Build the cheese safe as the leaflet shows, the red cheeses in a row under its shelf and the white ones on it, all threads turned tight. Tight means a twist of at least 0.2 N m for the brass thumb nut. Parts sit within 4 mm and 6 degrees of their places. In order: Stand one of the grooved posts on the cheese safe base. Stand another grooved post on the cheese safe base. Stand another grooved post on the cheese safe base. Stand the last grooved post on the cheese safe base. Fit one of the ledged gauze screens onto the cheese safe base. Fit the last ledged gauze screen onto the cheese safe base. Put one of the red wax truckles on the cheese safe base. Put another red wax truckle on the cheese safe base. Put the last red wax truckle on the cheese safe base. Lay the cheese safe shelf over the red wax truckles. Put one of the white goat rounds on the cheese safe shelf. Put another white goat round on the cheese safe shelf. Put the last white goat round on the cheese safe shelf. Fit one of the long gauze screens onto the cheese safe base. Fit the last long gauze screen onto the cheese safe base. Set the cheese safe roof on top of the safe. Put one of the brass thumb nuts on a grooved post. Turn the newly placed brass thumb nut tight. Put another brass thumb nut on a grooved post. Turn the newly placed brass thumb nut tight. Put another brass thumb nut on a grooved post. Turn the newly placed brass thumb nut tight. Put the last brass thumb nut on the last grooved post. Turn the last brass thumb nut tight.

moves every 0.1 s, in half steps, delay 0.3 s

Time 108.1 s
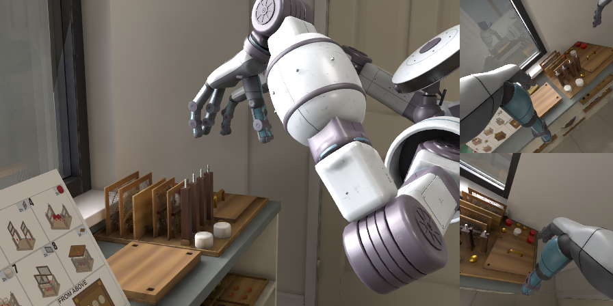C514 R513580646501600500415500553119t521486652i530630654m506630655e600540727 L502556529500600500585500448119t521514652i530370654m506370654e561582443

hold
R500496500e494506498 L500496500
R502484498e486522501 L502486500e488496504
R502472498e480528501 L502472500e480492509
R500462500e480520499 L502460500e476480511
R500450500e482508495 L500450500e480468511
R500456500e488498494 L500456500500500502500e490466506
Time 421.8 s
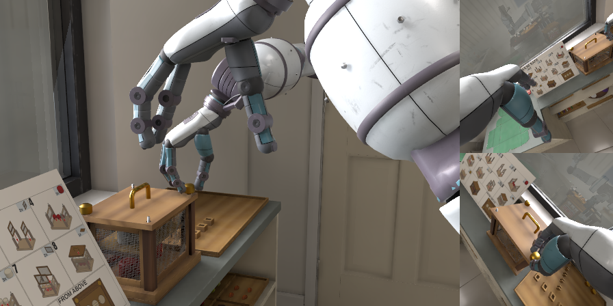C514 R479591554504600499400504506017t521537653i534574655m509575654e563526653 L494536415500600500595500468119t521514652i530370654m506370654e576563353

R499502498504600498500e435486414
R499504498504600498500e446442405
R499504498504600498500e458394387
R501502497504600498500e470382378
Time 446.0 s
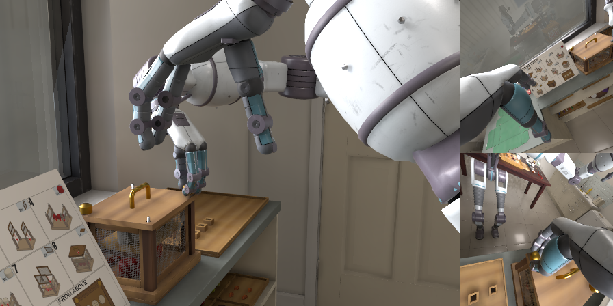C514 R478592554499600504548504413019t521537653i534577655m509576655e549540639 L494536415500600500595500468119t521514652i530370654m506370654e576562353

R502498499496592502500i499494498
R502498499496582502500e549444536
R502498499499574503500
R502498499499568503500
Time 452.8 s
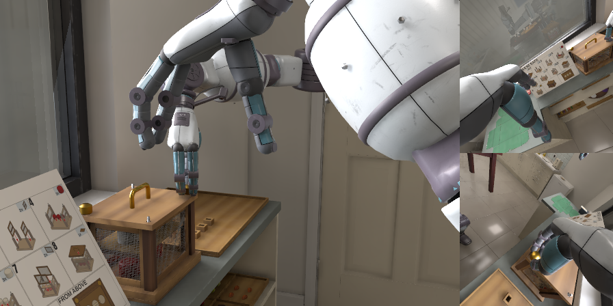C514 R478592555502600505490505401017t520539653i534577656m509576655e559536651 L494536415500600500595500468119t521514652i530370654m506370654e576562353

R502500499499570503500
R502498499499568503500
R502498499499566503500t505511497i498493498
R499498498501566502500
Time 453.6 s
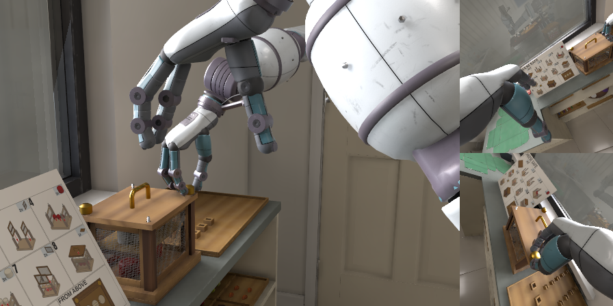C514 R479592555505600502406505467017t521539653i535576655m509576654e569512653 L494536415500600500595500468119t521514652i530370654m506370654e576562353

R499498498502592499500e451464432
R499498498503600501500
R499500498503606501500e437476409
R499500498504610498500
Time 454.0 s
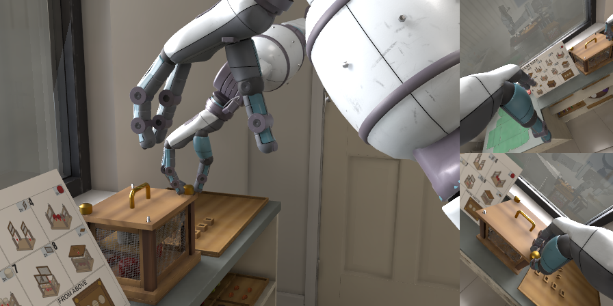C514 R479592555505600499404505527017t521539653i535577655m509576654e561506644 L494536415500600499595500468119t521514652i530370654m506370654e576562353

R499498498504610498500e440492406
R499498498504610498500
R499498498504610498500e450514421
R499500498504598498500e465492424
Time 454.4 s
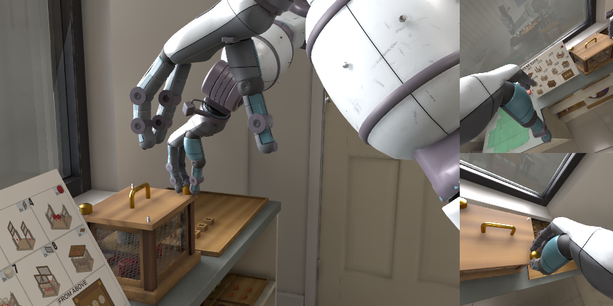C514 R479592554503600496443505582016t521539653i535577655m509576654e552504631 L494536415500600499595500468119t521514652i530370654m506370654e576562353

R499498498504582498500t504510498i498492498m500497499e480470430
R500496500502556499500t502505499i499496499m500499500e489476451
R500496500t499500500i501500500m500501500
Rt500499500i500501500
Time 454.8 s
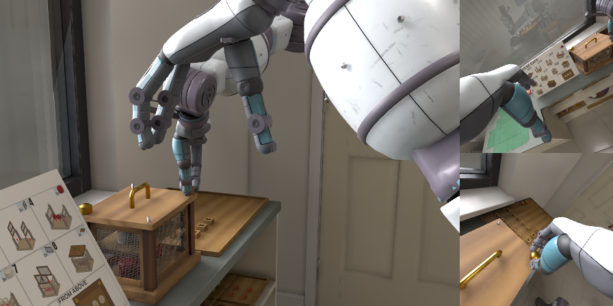C514 R479592554500600497520503598017t521539653i535577655m509576654e542502611 L494536415500600500595500468119t521514652i530370654m506370654e576562353

Rm500501500
Rt501499500i499501500m500501500
Rt500499500i500502500m500502500
Rt500495499i500506499m500505500
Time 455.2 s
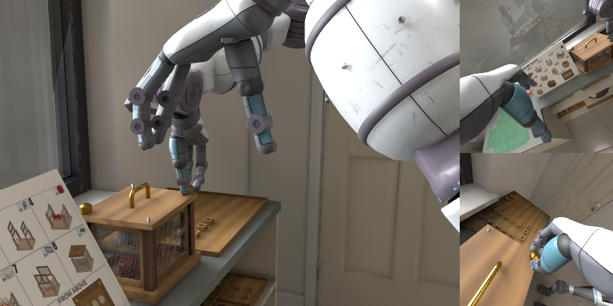C514 R479592554500600497530503595020t520537654i535578656m509577654e541501609 L494536415500600500595500468119t521514652i530370654m506370654e576562353

Rt500495499m500506500
Ri499504499m500504500
Rt501499500i499501500
R500498500500496500500
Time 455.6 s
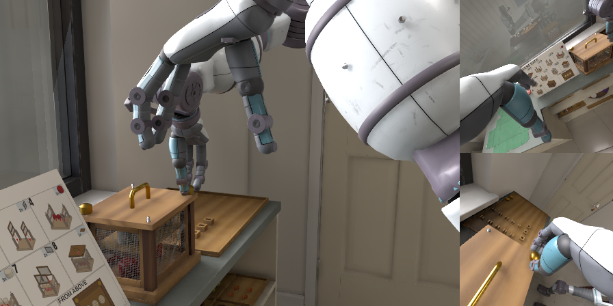C514 R479591554500600497530503595028t521534653i535583655m509581654e541501609 L494536415500600500595500468119t521514652i530370654m506370654e576562353

R500498500500472500500
R500496500500444500500i500499500e518482523
R503498501500420500500
R503498501500404500500e537476554
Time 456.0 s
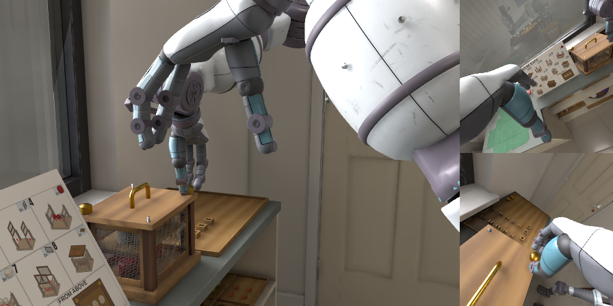C514 R478591554500600497527503596031t521532653i534584655m509583654e541501609 L494536415500600500595500468119t521514652i530370654m506370654e576562353

R501498502498398501500
R501498502498396501500e551488578
R501502502498396501500
R500500500498398501500e557514591
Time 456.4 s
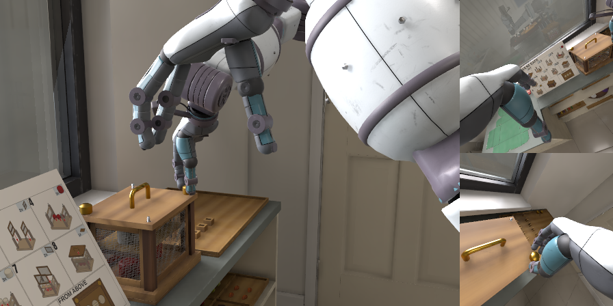C514 R479591554503600498458503591030t521532653i534583655m509583654e549497620 L494536415500600500595500468119t521514652i530370654m506370654e576562353

R501500502496398502500e559524592
R501498502496400502500
R501498502496408502500e552532574
R501500502496416502500e545514553
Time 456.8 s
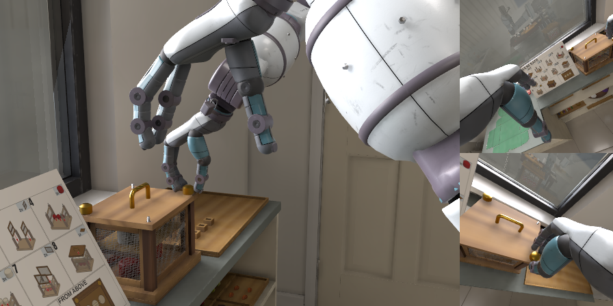C514 R479591554505600501411504545030t521532653i534583655m509583654e557497633 L494536415500600500595500468119t521514652i530370654m506370654e576562353

R498500501496424502500
R498498501496430502500
R498502501497436499500e512538530
R496500502497438499500
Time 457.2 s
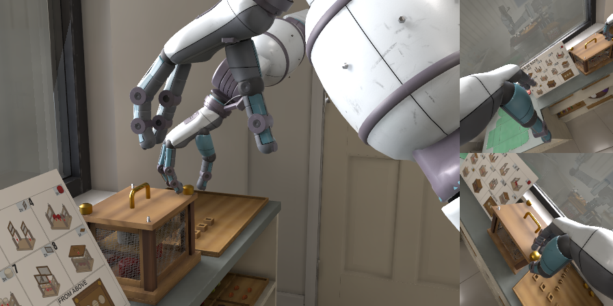C514 R479591554504600503404504473030t521532653i534583655m509583654e569503649 L494536415500600500595500468119t521514652i530370654m506370654e576562353

R498500501497438499500
R498502501497438499500
R498502501497438499500
R498502501499434498500
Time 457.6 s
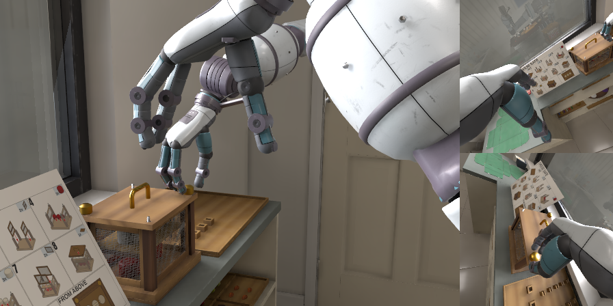C514 R479591555503600504427505432030t521532653i534583655m509583654e570512655 L494536415500600500595500468119t521514652i530370654m506370654e576562353

R500500500499428498500
R499500498498422496500e457564474
R499502498498412496500e446552457
R499502498499408498500t500502500i500497500m500498500
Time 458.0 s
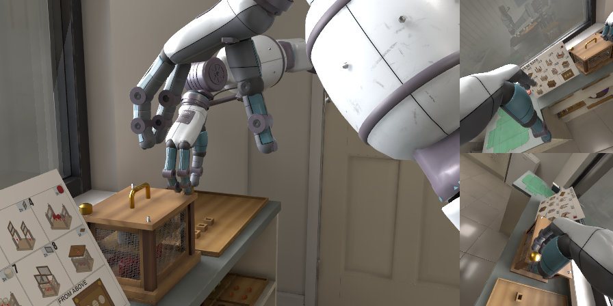C514 R479591555501600504468504405030t521532653i534583655m509583654e565528655 L494536415500600500595500468119t521514652i530370654m506370654e576562353

R498504496501418497500t500505500i500495500m500496500e444530443
R498506496501436497500i500494500m500496500
R499502498501464497500t500504500i500494500m500496500
R502502499501494497500t500504500i500494500m500495500e492498490
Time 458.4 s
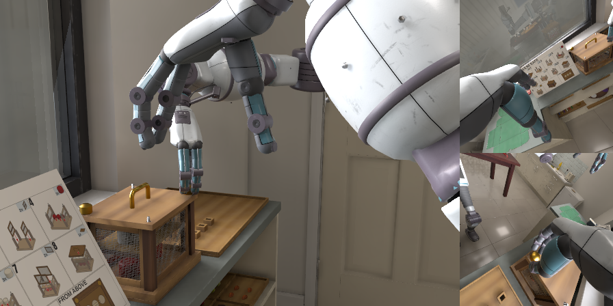C514 R478591555499600503531503405026t521534653i534581655m509581654e554537646 L494536415500600500595500468119t521514652i530370654m506370654e576562353

R503500501502528499500t500499500i500499499e516484517
R503500501502554499500i500500499m500495500
R501500502500578500500t501503499i499497499m500500499e549474551
R501502502500592500500t501508499i499495500m500499499
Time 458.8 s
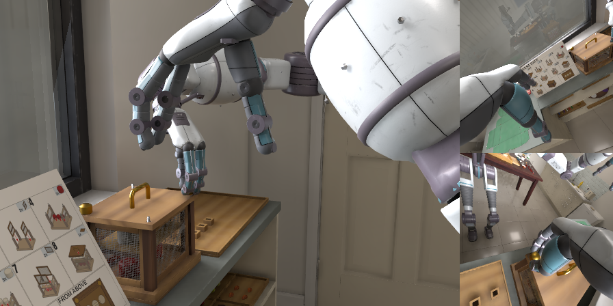C514 R478592554499600503538503407019t521537653i534576655m509576654e552537643 L494536415500600500595500468119t521514652i530370654m506370654e576562353

R501498502498590501500t501511498i499493499m500497498e556450546
R503498501498582501500t501510498
R502498499499576503500m500495498
R500498500499570503500e532432509
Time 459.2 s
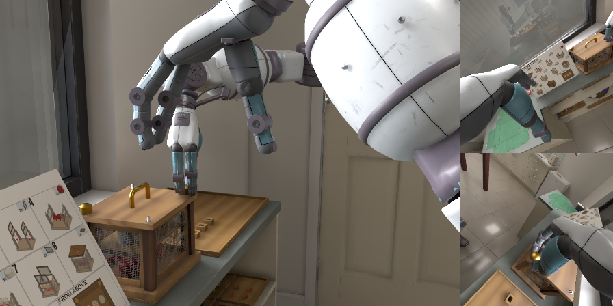C514 R478592554502600505485505401018t521537653i534575655m509577654e560532651 L494536415500600500595500468119t521514652i530370654m506370654e576562353

R500498500499564503500t502509498
R500498500499564503500
R502498499499564503500
R502500499500562500500e500474489
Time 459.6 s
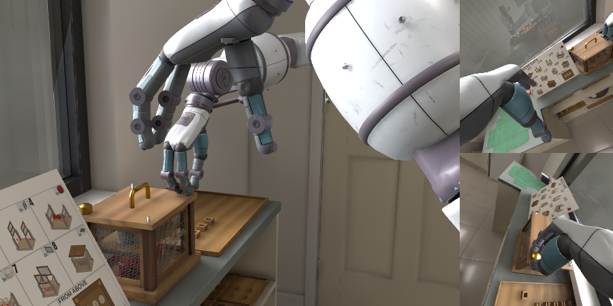C514 R479592554504600504432505427017t520538653i534575655m509577654e569516655 L494536415500600500595500468119t521514652i530370654m506370654e576562353

R500500500500562500500e488508492
R500498500501570502500
R500498500503578501500
R500500500502584499500e462468449
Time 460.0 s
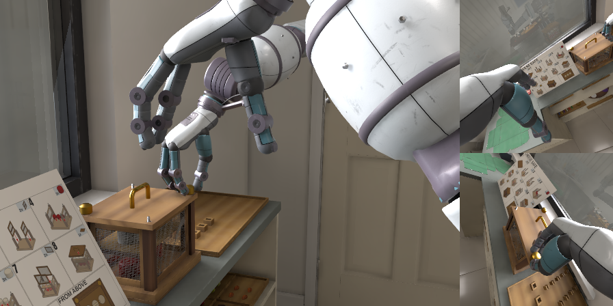C514 R479592554505600502406505465017t521538653i534575655m509577654e569510653 L494536415500600500595500468119t521514652i530370654m506370654e576562353

R501500497502592499500
R501498497503600501500e441472418
R499498498504604500500e437474409
R500500500504604498500e438482406
